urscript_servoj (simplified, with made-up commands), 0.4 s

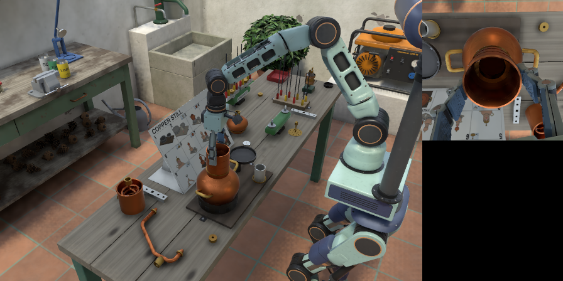R joints -9 30 29 93 -15 61 27, 477 256 1006, 0 1 -100, -25 97 1, 84. Torso joints 352. Base. Camera -81 1141 1787, 45 -69 -57, -84 -54 -2
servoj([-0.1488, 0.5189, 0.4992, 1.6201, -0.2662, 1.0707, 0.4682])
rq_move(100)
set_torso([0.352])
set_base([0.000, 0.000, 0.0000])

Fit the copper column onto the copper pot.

servoj([-0.1494, 0.5196, 0.4989, 1.6228, -0.2678, 1.0669, 0.4660])
rq_move(57)
set_base([0.000, 0.000, -0.0001])
